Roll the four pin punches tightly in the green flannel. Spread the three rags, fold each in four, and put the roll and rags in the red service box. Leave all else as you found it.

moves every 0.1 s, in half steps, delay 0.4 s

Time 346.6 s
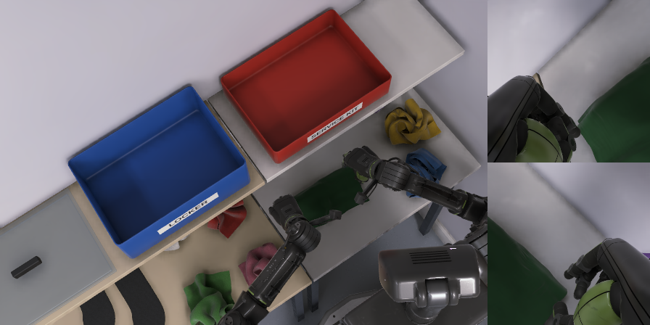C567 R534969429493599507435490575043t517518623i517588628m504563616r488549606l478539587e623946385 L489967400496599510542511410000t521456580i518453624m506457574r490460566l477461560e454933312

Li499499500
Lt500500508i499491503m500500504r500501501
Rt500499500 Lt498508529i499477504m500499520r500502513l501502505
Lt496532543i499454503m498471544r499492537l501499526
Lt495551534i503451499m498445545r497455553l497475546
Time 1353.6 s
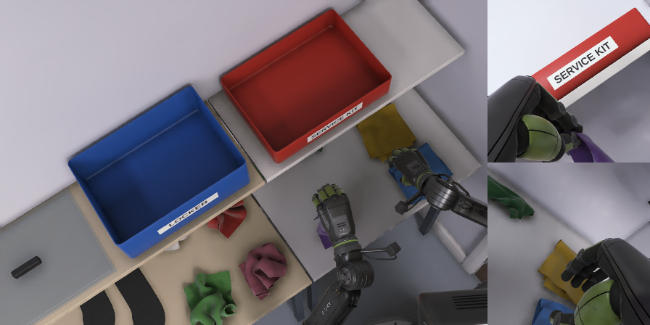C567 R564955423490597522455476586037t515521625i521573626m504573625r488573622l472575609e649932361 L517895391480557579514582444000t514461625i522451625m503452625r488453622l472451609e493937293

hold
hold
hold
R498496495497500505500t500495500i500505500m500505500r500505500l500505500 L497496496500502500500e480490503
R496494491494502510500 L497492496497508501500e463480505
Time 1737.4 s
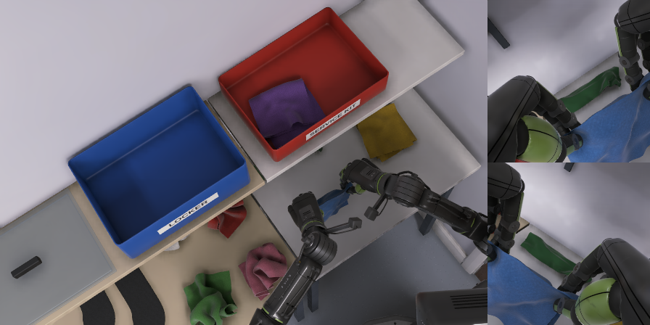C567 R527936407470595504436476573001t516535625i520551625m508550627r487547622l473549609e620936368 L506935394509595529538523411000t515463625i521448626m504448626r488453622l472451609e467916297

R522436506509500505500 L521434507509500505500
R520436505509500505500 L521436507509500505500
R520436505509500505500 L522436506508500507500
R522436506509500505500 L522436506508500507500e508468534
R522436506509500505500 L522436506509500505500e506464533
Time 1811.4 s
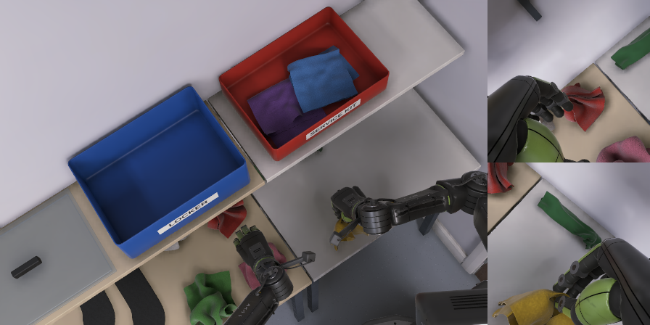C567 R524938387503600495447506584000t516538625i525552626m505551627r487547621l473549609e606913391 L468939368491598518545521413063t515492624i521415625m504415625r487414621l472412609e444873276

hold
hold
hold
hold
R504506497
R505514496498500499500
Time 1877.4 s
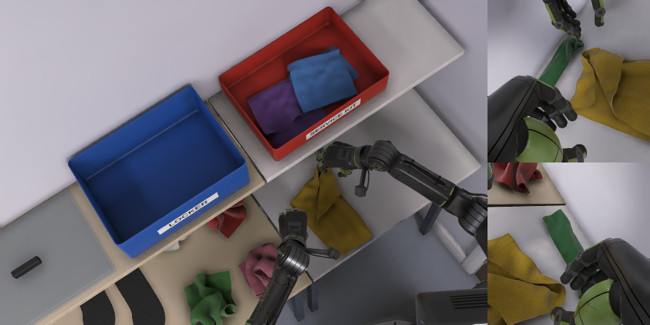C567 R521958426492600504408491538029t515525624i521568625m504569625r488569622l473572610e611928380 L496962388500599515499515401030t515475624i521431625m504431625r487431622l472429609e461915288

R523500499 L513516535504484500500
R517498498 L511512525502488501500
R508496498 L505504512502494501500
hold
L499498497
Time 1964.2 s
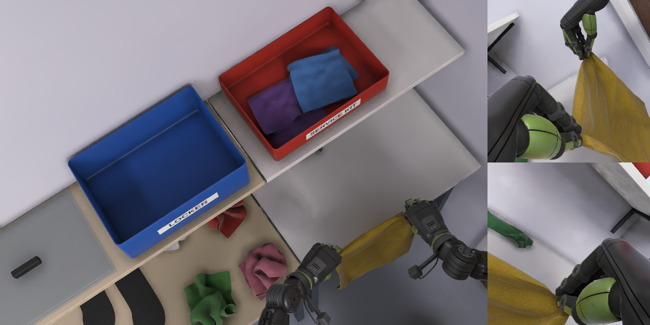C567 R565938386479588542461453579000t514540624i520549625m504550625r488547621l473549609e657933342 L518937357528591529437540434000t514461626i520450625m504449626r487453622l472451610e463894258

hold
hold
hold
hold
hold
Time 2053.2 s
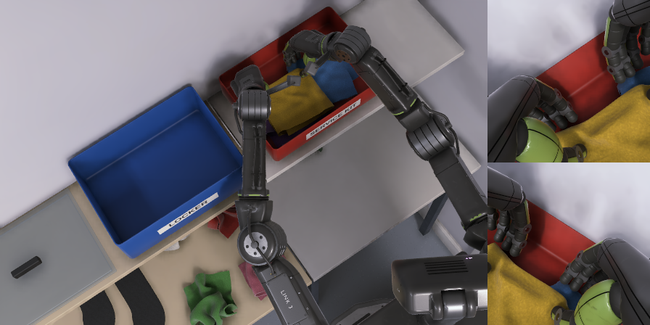C567 R497874464478597491434492575027t515526624i521568625m504568626r488569622l473570609e574872412 L477875452518597517539508408028t515475625i521432626m504432625r487431621l473430609e476855348

R511458488509500508500 L506454485510500506500
R514458487509500505500 L511454485509500505500
R515462485507500504500 L512458482508500507500
R517464482507500504500 L515462481506500506500
R521468479507500504500 L517464478505500503500
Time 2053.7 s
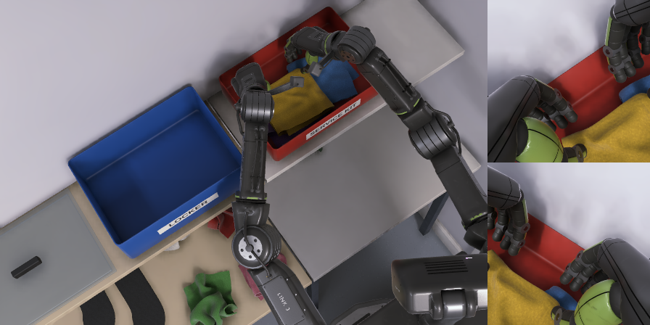C567 R498868464474596496435485574027t515526624i521568625m504568626r488569622l473570609e575872413 L477869451515596522539515409028t515475625i521432626m504432625r487431621l473430609e473854346

R524470477 L519466474503500502500
R526474473502500501500 L521470471502500501500
R527476472 L525474468
R528480470 L526476466e490486485
R529480468 L525476468
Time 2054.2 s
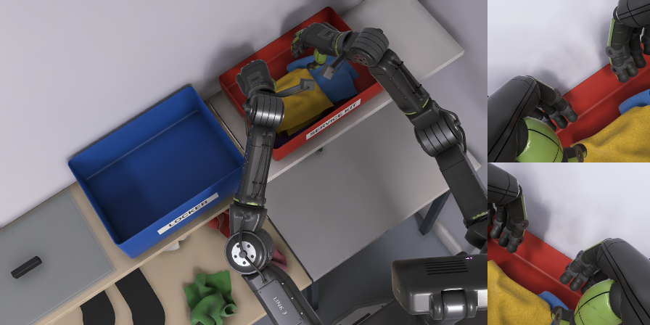C567 R502858461470595504436477573027t515526624i521568625m504568626r488569622l473570609e579872414 L481858447510595529538523410028t515475625i521432626m504432625r487431621l473430609e470851342

R531480469 L523476467500500500500
R530480471 L525478468
R523482476 L520482472
R515486481 L513488480
R509492489 L507492488
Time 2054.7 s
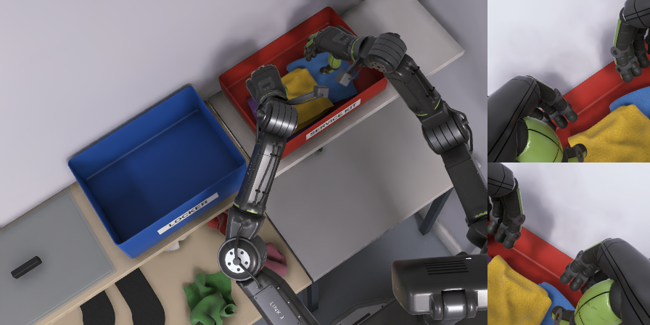C567 R510852454469595505436476573027t515526624i521568625m504568626r488569622l473570609e583872416 L487852439509595530538524411028t515475625i521432626m504432625r487431621l473430609e466847339

hold
hold
hold
hold
hold
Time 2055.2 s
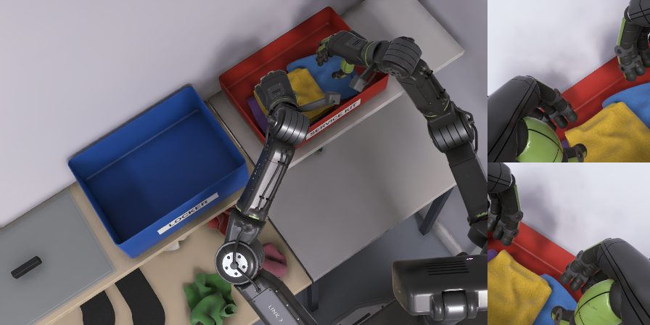C567 R516849449469595504436476573027t515526624i521568625m504568626r488569622l473570609e586872416 L492848434509595530538524411028t515475625i521432626m504432625r487431621l473430609e465845337

hold
L499498497
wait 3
B496500500
B483500500
B469500500
B461500500
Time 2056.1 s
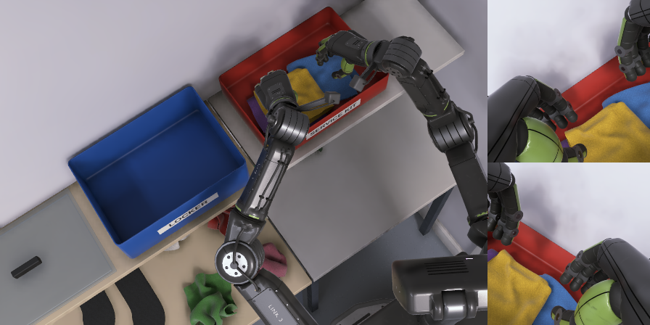C567 R516849449469595504436476573027t515526624i521568625m504568626r488569622l473570609e586872416 L492848434509595529538524411028t515475625i521432626m504432625r487431621l473430609e465845337

B463500500
B476500500
R490506510
hold
hold
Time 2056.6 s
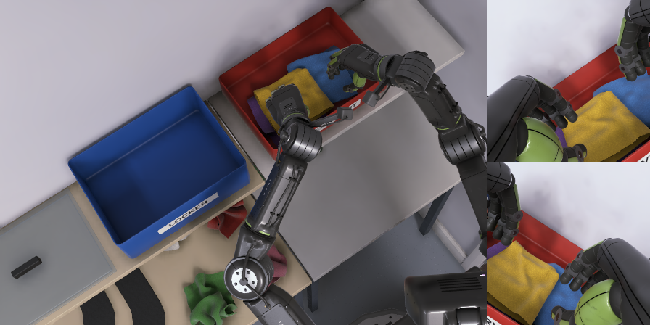C567 R524848437469595504436476573027t515526624i521568625m504568626r488569622l473570609e592872407 L500848422509595529538524411028t515475625i521432626m504432625r487431621l473430609e471845327

L495502504
hold
hold
hold
hold
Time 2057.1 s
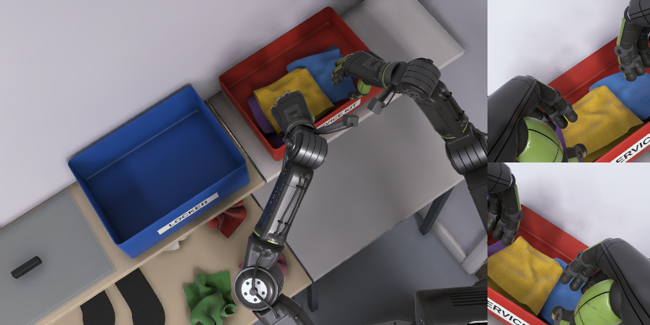C567 R524850436470595504436477573027t515526624i521568625m504568626r488569622l473570609e595872402 L500849421510595529538523410028t515475625i521432626m504432625r487431621l473430609e475845323

hold
hold
R503496486506500501500 L499496481504500505500
R512490466512502502500 L502490460509500509500
R517486450519502504500 L498486442513498514500
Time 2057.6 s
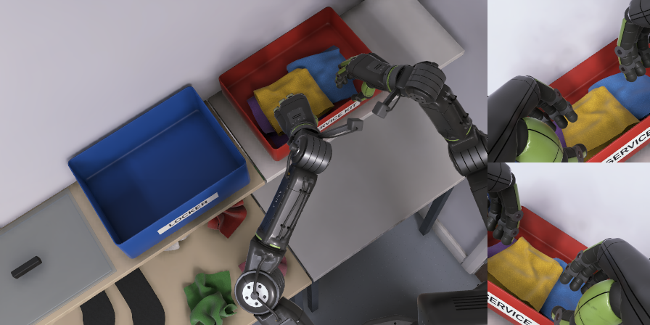C567 R526848434469595505436475573027t515526624i521568625m504568626r488569622l473570609e595872402 L502847419509595530538524411028t515475625i521432626m504432625r487431621l473430609e475845323

R516488443522502506500 L497486432515498518500
R516492443525502505500 L494490428516498520500
R514496446525502505500 L492494432514498519500
R513508452520500505500 L492506441512498516500
R514522459515500502500 L493520448509498512500
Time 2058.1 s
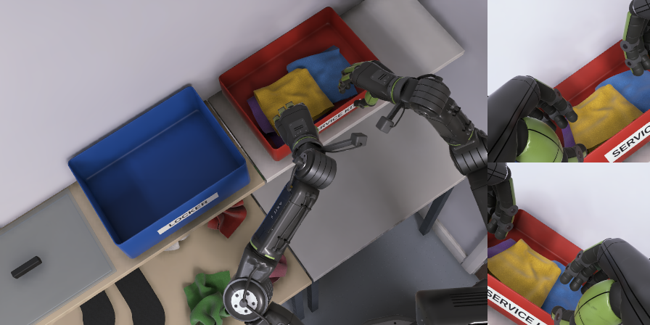C567 R527847430467594512437469571027t515526624i521568625m504568626r488569622l473570609e597874402 L501847413503594535536531412028t515475625i521432626m504432625r487431621l473430609e470845318

R510540469512502500500 L490540456506498510500e471518466
R506554473507502499500 L488556464502498508500
R506562478505502498500 L486562467502498505500
R504564481 L487564470500498504500
R504566481503502499500 L489566471498498503500
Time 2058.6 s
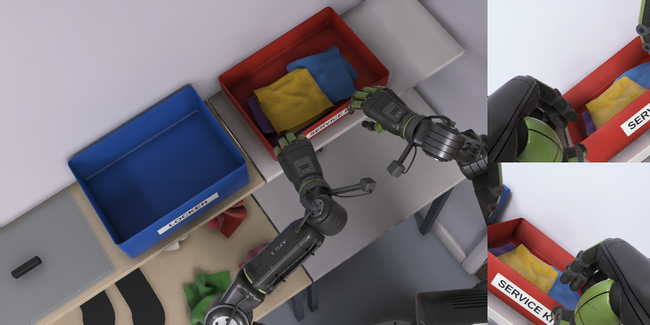C567 R531850416464587533440451563027t515526624i521568625m504568626r488569622l473570609e601881403 L498849396486587547531549419028t515475625i521432626m504432625r487431621l473430609e459848307

R504566484502502497500 L490568474498498503500
R504568489500502496500 L493568480497498501500e486532483
R503570490497502496500 L496570486494498499500
R501572494494500494500 L498570492492500498500
R500572496493500492500 L498572495492500498500
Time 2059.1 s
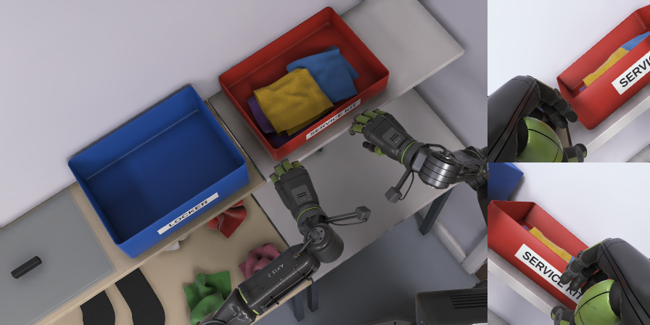C567 R532866412464586537441448562027t515526624i521568625m504568626r488569622l473570609e608895400 L495865388482586548530551420028t515475625i521432626m504432625r487431621l473430609e452857299

R500572496493502492500 L498572495490498497500
R500572496492502493500 L498572495490498497500e497528498
R499570497492500493500 L498572495490500497500
R498570499492500493500 L499570497490500497500
R498570503492500493500 L496570503490498497500
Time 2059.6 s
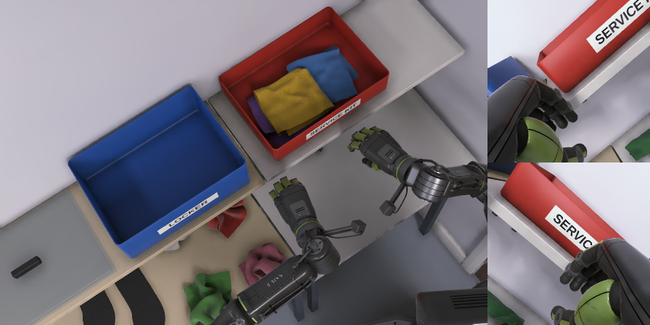C567 R533888409470589534439455565027t515526624i521568625m504568626r488569622l473570609e615907395 L494887385482589542532546417028t515475625i521432626m504432625r487431621l473430609e450867296

R496570511491502492500 L494570510490498494500
R495568518491502492500e516514488 L495570518488500493500e505526507
R493568521489500491500 L493568521488500493500e508522511
R492568523489500491500 L493568521488500493500e509526512
R491566525488500493500 L492568523488500493500e511528513
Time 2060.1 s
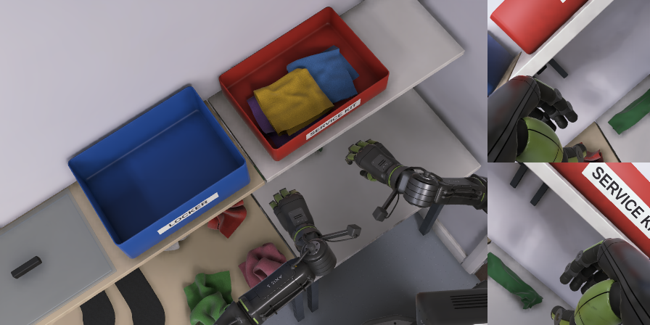C567 R533907409476593528437463568027t515526624i521568625m504568626r488569622l473570609e621916389 L493906384484593534534537414028t515475625i521432626m504432625r487431621l473430609e450876296

R491566525488500493500 L493566526488500493500e514526517
R490564526491500492500 L492564527490500494500e516524520
R489556535492500493500 L490558534491500495500e517520523
R489550544492500493500 L487550543491500495500
R485544551491500495500 L485544551491500495500
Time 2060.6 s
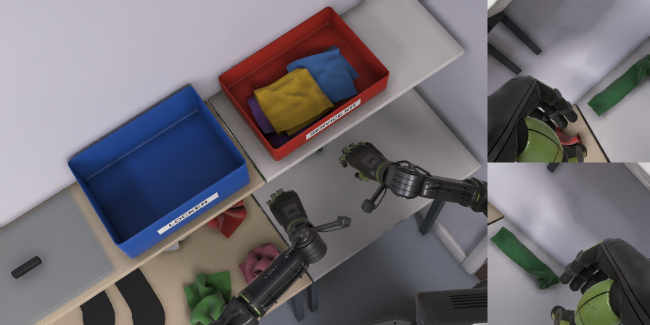C567 R531928416484597517434477572027t515526624i521568625m504568626r488569622l473570609e623920386 L491928391491597521536523410028t515475625i521432626m504432625r487431621l473430609e452883299

R483536555493500496500 L484538553493500496500
R488528546495500497500 L489530544495500497500
R491518532 L491518532
R497508514500500500500 L497508514501500498500
L499500502
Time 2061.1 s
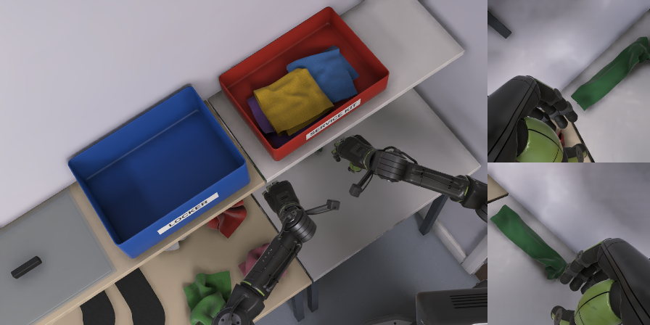C567 R527944428491599508433488573027t515526624i521568625m504568626r488569622l473570609e620921386 L487943403496599512537512408028t515475625i521432626m504432625r487431621l473430609e458888307

hold
hold
R501500498
R501508498e497510501 L501508498e503506504
R501524498e496526503 L502524497e503522504
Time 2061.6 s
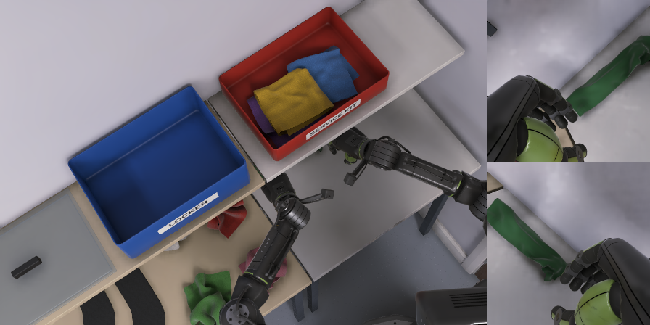C567 R526948434492599506433490573027t515526624i521568625m504568626r488569622l473570609e616920387 L486947409498599510537510408028t515475625i521432626m504432625r487431621l473430609e462890312

R501538498e495538502 L502538497e503540504
R501542498e496542500 L499542497e503544502
R499540497e496540500 L499540497e503542504
R499530497e496536503 L501530498e501536503
R499514497e495520504 L501514498e501522503
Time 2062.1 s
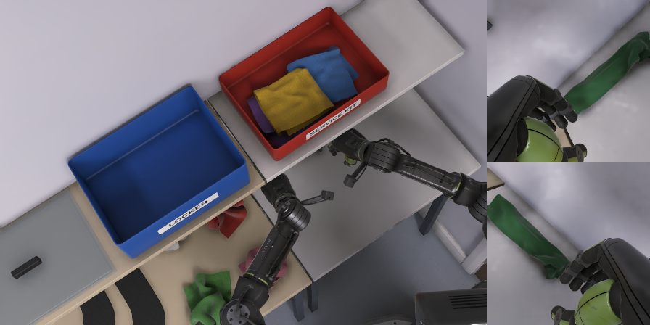C567 R526952434492599506433490573027t515526624i521568625m504568626r488569622l473570609e616923387 L486951409498599510537510408028t515475625i521432626m504432625r487431621l473430609e462893312

R501500498
hold
hold
hold
hold
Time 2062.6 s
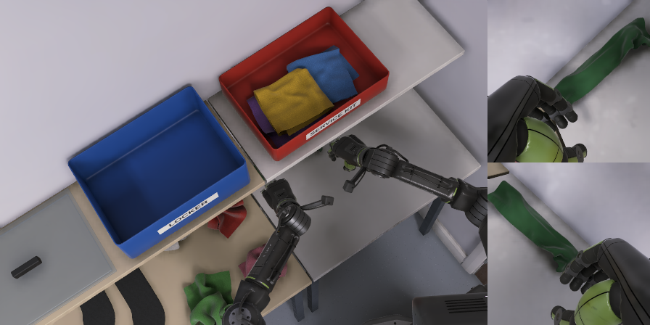C567 R525960434492599506433490573027t515526624i521568625m504568626r488569622l473570609e616933387 L486959409498599510537510408028t515475625i521432626m504432625r487431621l473430609e462903312

B506500500
B517500500
B529500500
B534500500
B530500500
B519500500
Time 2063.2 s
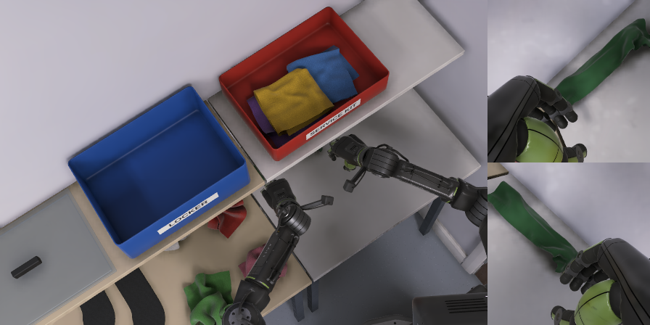C567 R525960434492599507433490573027t515526624i521568625m504568626r488569622l473570609e616932388 L485959409498599510537510408028t515475625i521432626m504432625r487431621l473430609e461902313

hold
hold
hold
hold
hold
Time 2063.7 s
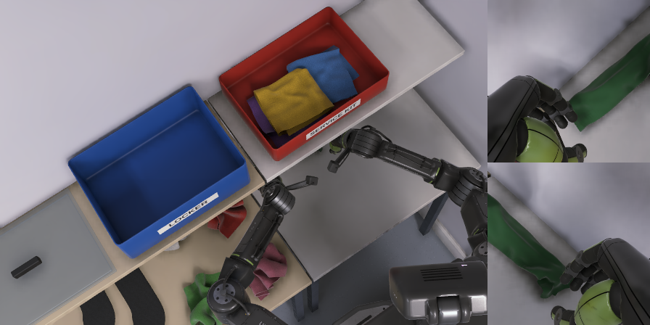C567 R516961448492600505433491574027t515526624i521568625m504568626r488569622l473570609e607932400 L476961423499600509537509408028t515475625i521432626m504432625r487431621l473430609e453902325

hold
hold
hold
hold
hold
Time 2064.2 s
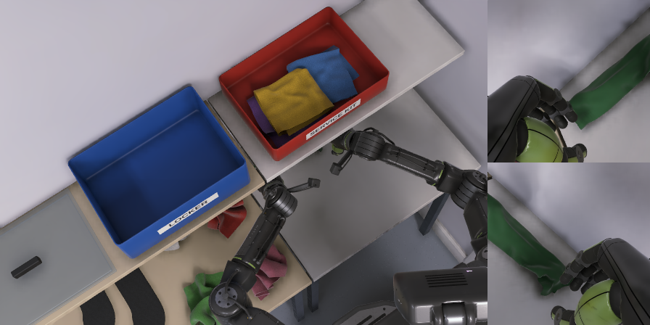C567 R517960446492599506433490574027t515526624i521568625m504568626r488569622l473570609e608932400 L477959421498599510537510408028t515475625i521432626m504432625r487431621l473430609e454902325

R498498503t500490500i500510500m500510499r500510500l500510500 L498500503t500509500i500490500m500490500r500490500l500491500
R496500507t500478500i500522500m500521500r500522500l500518500 L495500509498500499500t500521500i500478500m500482501r501482501l499478500
R494500510498500499500t500469500i500530500m500529500r500524501l499525497 L495500513t500524500i500476500m500476500r501481501l499477498
R492500514m500522500r500518500l500518496 L493500517498498499500r500483500l500485497
R492500514498502499500m500513499r500513499 L491502516i500493499
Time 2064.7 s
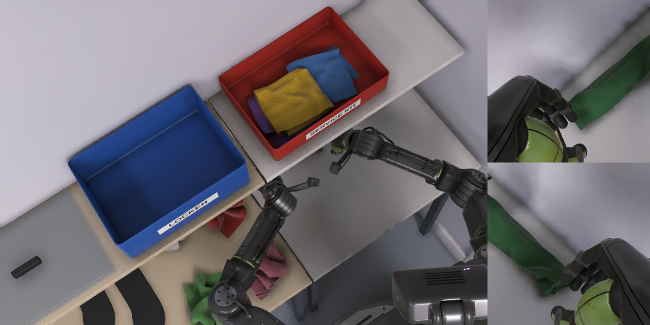C567 R517960446492599506433490573027t515526624i521568625m504568626r488569622l473570609e608932400 L477959421498599510537510408028t515475625i521432626m504432625r487431621l473430609e453902325

R492500514498502499500l500505498 L492500518498500499500
R492500514498502499500 L492500518
R491502516498502499500 L492500518498498499500m500499500
R491502516498500499500 L490502517
R494500515498500499500 L492502518498500499500
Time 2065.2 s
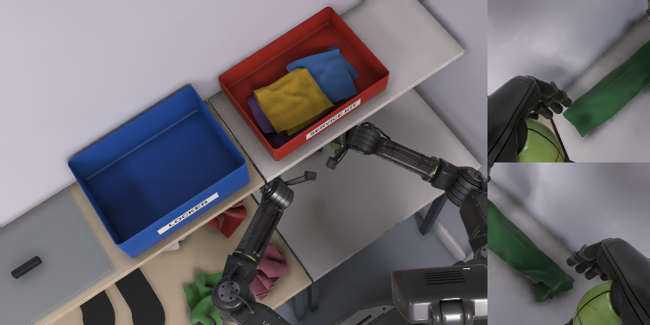C567 R515961450493600505433491574090t515494624i521599626m504598626r488596622l472597606e604931401 L475960426499600509538509408077t515499625i521407626m504407626r487407622l472407608e456902328

R492502514498500499500 L493502517499500497500
R492502514498502499500 L493504517499498497500
R493504512497502496500 L492508514497498498500
R493508512497500496500 L492508514
R493508512497500498500 L492510514498500499500
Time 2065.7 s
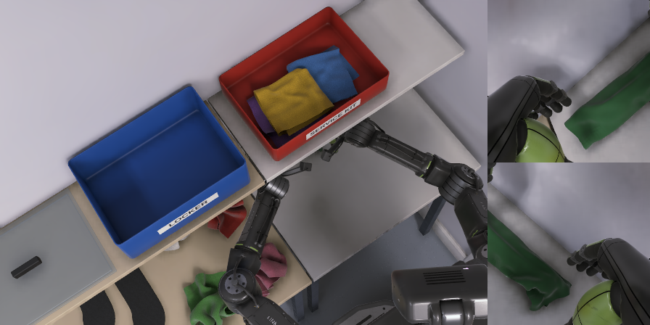C567 R513962455494600503434494575092t515493624i521600626m504600625r488601621l472600605e600929402 L473961431500600506539506408079t515500625i521406625m504406625r487406622l473407608e460902332

R494508510 L493512512497500498500
R496508507498500499500 L494508510497500498500
R497504505498500499500 L498504508
R499500502
L499498497500500500500
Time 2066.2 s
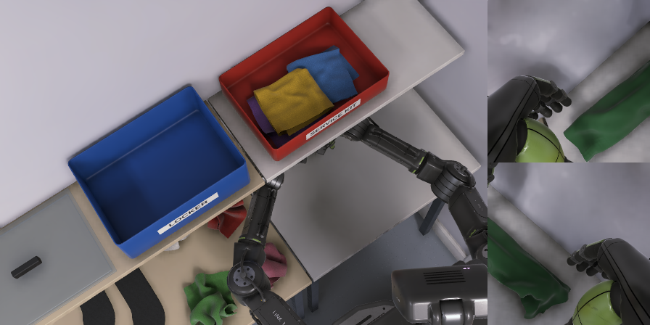C567 R511964459496600500434498575092t515493624i521600626m504600625r488601621l472600605e595927403 L471964436502600504540503408079t515500625i521406625m504406625r487406622l473407608e465903337

L498498495
hold
hold
hold
R494498494500500504500
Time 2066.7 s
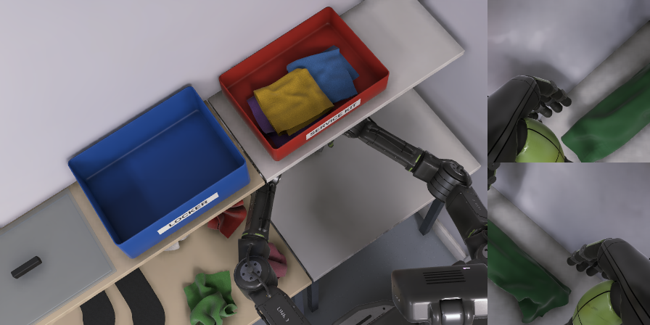C567 R510966461497600498434499575092t515493624i521600626m504600625r488601621l472600605e593926403 L470965439503600502539501408079t515500625i521406625m504406625r487406622l473407608e469904339

R488502493500500509500
R478504490501502514500
R475506488502502517500
R475510488502502517500
R478514490501502514500
R482520492501502510500
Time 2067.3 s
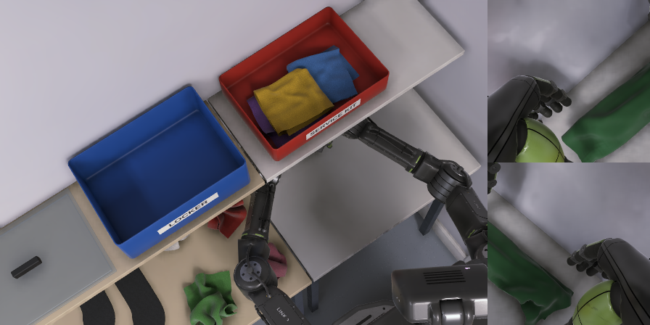C567 R509966460493600498434497575092t515493624i521600626m504600625r488601621l472600605e593927402 L470965438503600502539501408079t515500625i521406625m504406625r487406622l473407608e469904339

R486522497501500507500
R491520500
R496516500
hold
hold
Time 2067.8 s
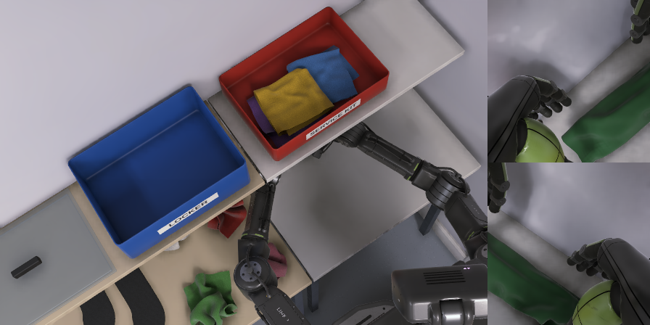C567 R502970458480598500437487577092t515493624i521600626m504600625r488601621l472600605e592931399 L470965438503600502539501408079t515500625i521406625m504406625r487406622l473407608e469904339

R502498497
hold
R501498498
hold
hold
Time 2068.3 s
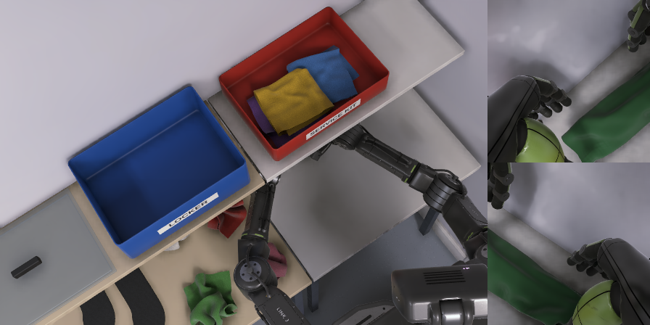C567 R501974458478598499437487576092t515493624i521600626m504600625r488601621l472600605e591932398 L470965438503600502539501408079t515500625i521406625m504406625r487406622l473407608e469904339

R499500497
R499502497502502501500
R501506498
R500506500
R500504500
hold
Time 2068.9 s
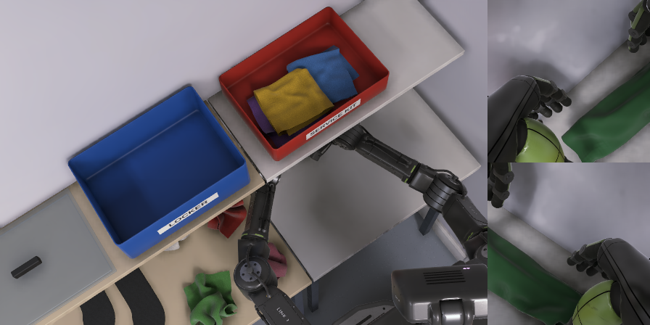C567 R501975458478598500437486577092t515493624i521600626m504600625r488601621l472600605e590932398 L470965438503600502539501408079t515500625i521406625m504406625r487406622l473407608e469904339

R499498497
hold
hold
hold
hold
hold
